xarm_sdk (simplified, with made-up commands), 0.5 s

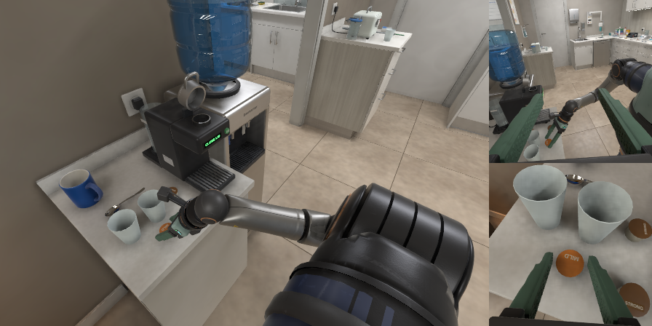R 466 -218 829, 65 17 -74, 25 -97 0, 50. L 370 79 1293, -20 -97 -16, -98 20 1, 80. Camera 90 -67 1371, 45 -60 -66, -80 -60 0
right.set_servo_cartesian([465.8, -218.0, 829.3, -179.7, -42.4, 14.4])
right.set_gripper_position(535)
left.set_servo_cartesian([369.9, 78.9, 1292.9, 177.7, -80.5, -99.3])
left.set_gripper_position(850)

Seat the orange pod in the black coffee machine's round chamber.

right.set_servo_cartesian([465.8, -217.9, 825.8, -179.7, -42.4, 14.4])
right.set_gripper_position(503)
